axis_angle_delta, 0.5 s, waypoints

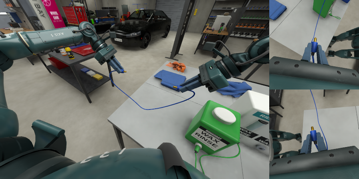R 433 -75 349, 6 62 -78, 100 -9 -1, 17. L 482 230 350, 3 -64 -77, -100 -4 0, 17. Base. Head 18 42. Camera 109 26 586, 71 23 -67, 31 -95 0

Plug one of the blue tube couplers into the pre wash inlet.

right position: 0.4 -5.0 2.5; rotation: 0.02 0.00 -1.00 30.0; gripper: 0.0
left position: -0.4 1.3 2.6; rotation: 0.01 -0.02 1.00 30.3; gripper: 0.0
base: 0.0 0.0 0.0
